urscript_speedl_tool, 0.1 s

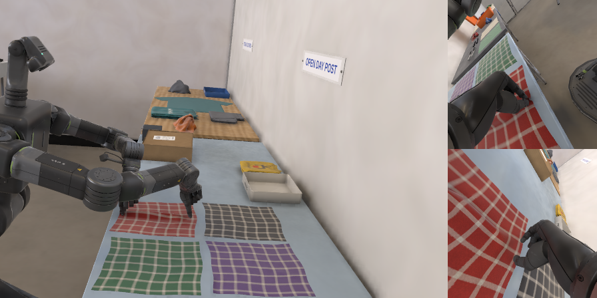R -63 644 1376, 22 97 5, -10 -3 100, 20, tips 15 22 124, 15 71 125, 6 43 74, -10 40 66, -22 39 60. L -298 656 1352, 0 100 0, -10 0 99, 0, tips 15 -39 125, 17 -52 126, 6 -45 63, -10 -43 56, -22 -41 51. Base. Camera 674, 3 28 96, 100 -10 0

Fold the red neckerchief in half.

speedl(in_tool([0.000, -0.001, 0.005, 0.00, 0.00, 0.00]), a=5) # right
rq_move(201) # right
set_thumb([0.000, 0.000, 0.000]) # right
set_index([0.000, 0.000, 0.000]) # right
set_middle([0.000, 0.000, 0.000]) # right
set_ring([0.000, 0.000, 0.000]) # right
set_little([0.000, 0.000, 0.000]) # right
speedl(in_tool([0.000, 0.000, 0.000, 0.00, 0.00, 0.00]), a=5) # left
rq_move(255) # left
set_thumb([0.000, 0.000, 0.000]) # left
set_index([0.000, 0.000, 0.000]) # left
set_middle([0.000, 0.000, 0.000]) # left
set_ring([0.000, 0.000, 0.000]) # left
set_little([0.000, 0.000, 0.000]) # left
set_base([0.000, 0.000, 0.00])
